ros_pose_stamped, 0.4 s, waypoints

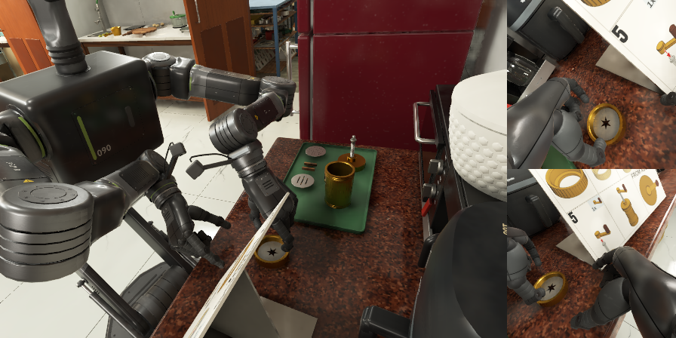R 411 -50 39, 66 36 -65, 48 -88 0, 59, tips 15 -4 125, 15 97 126, 6 44 74, -10 40 66, -21 39 60. L 500 -1 49, 0 0 -100, -94 34 0, 42, tips 15 -8 115, 15 -87 116, 6 -44 69, -10 -41 61, -22 -40 55. Base. Camera 736 -359 513, -48 67 -57, 85 52 -10
right_pose: {position: {x: 0.4110, y: -0.0503, z: 0.0393}, orientation: {x: -0.881, y: -0.226, z: -0.403, w: 0.103}}
right_gripper: {position: 0.0591}
right_thumb: {thumb_x: 0.0154, thumb_y: -0.0037, thumb_z: 0.1248}
right_index: {index_x: 0.0152, index_y: 0.0970, index_z: 0.1255}
right_middle: {middle_x: 0.0060, middle_y: 0.0437, middle_z: 0.0740}
right_ring: {ring_x: -0.0100, ring_y: 0.0405, ring_z: 0.0660}
right_little: {little_x: -0.0215, little_y: 0.0390, little_z: 0.0599}
left_pose: {position: {x: 0.4995, y: -0.0010, z: 0.0491}, orientation: {x: 0.576, y: -0.817, z: -0.002, w: 0.000}}
left_gripper: {position: 0.0418}
left_thumb: {thumb_x: 0.0149, thumb_y: -0.0083, thumb_z: 0.1151}
left_index: {index_x: 0.0152, index_y: -0.0867, index_z: 0.1158}
left_middle: {middle_x: 0.0062, middle_y: -0.0436, middle_z: 0.0693}
left_ring: {ring_x: -0.0100, ring_y: -0.0409, ring_z: 0.0613}
left_little: {little_x: -0.0216, little_y: -0.0398, little_z: 0.0554}
base: {forward: 0.0000, left: 0.0000, turn_left: 0.000}

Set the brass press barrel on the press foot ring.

right_pose: {position: {x: 0.4104, y: -0.0500, z: 0.0394}, orientation: {x: -0.882, y: -0.226, z: -0.401, w: 0.103}}
right_gripper: {position: 0.0596}
right_thumb: {thumb_x: 0.0153, thumb_y: -0.0036, thumb_z: 0.1247}
right_index: {index_x: 0.0153, index_y: 0.0973, index_z: 0.1259}
right_middle: {middle_x: 0.0060, middle_y: 0.0439, middle_z: 0.0743}
right_ring: {ring_x: -0.0100, ring_y: 0.0408, ring_z: 0.0659}
right_little: {little_x: -0.0208, little_y: 0.0390, little_z: 0.0604}
left_pose: {position: {x: 0.4994, y: -0.0009, z: 0.0558}, orientation: {x: 0.576, y: -0.817, z: -0.003, w: 0.000}}
left_gripper: {position: 0.0385}
left_thumb: {thumb_x: 0.0150, thumb_y: -0.0094, thumb_z: 0.1144}
left_index: {index_x: 0.0152, index_y: -0.0841, index_z: 0.1152}
left_middle: {middle_x: 0.0062, middle_y: -0.0435, middle_z: 0.0738}
left_ring: {ring_x: -0.0100, ring_y: -0.0409, ring_z: 0.0643}
left_little: {little_x: -0.0206, little_y: -0.0386, little_z: 0.0593}
base: {forward: -0.0005, left: 0.0002, turn_left: 0.000}
